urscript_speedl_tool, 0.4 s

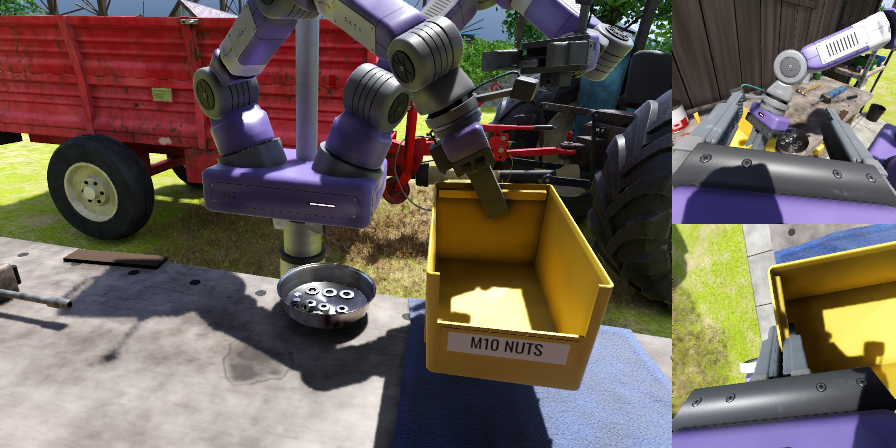R 227 176 525, 52 85 -8, -24 6 -97, 7. L 264 -15 626, -84 7 -54, -53 9 84, 94. Camera 355, 1 37 93, 100 -3 0

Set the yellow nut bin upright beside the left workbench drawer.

speedl(in_tool([-0.064, 0.017, 0.154, -0.15, -0.15, -0.12]), a=5) # right
rq_move(255) # right
speedl(in_tool([0.000, 0.000, 0.000, 0.00, 0.00, 0.00]), a=5) # left
rq_move(0) # left
